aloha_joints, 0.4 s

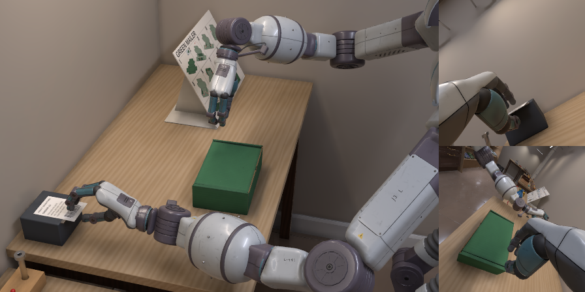R joints 70 38 -44 101 80 -80 -38, 693 -99 167, 4 -1 -100, 11 99 -1, 22, tips 21 37 153, 30 79 154, 6 79 155. L joints 57 38 -48 76 -68 -30 119, 956 316 82, 85 2 -53, -53 -2 -85, 30, tips 22 -33 153, 30 -83 155, 6 -83 155. Torso joints 480. Base. Camera 326 1342 1028, 21 -81 -54, -97 -26 1
[0.997, 0.663, -0.829, 1.318, -1.187, -0.517, 2.082, 0.25, 0.022, -0.033, 0.153, 0.030, -0.083, 0.155, 0.006, -0.083, 0.155, 1.228, 0.657, -0.765, 1.760, 1.401, -1.391, -0.672, 0.19, 0.021, 0.037, 0.153, 0.030, 0.079, 0.154, 0.006, 0.079, 0.155, 0.480, 0.000, 0.000, 0.000]

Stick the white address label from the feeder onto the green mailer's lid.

[1.004, 0.655, -0.829, 1.305, -1.192, -0.512, 2.085, 0.23, 0.021, -0.035, 0.153, 0.030, -0.081, 0.155, 0.006, -0.081, 0.155, 1.227, 0.657, -0.765, 1.760, 1.402, -1.391, -0.672, 0.19, 0.021, 0.036, 0.153, 0.030, 0.079, 0.155, 0.006, 0.080, 0.155, 0.480, 0.000, 0.000, 0.000]
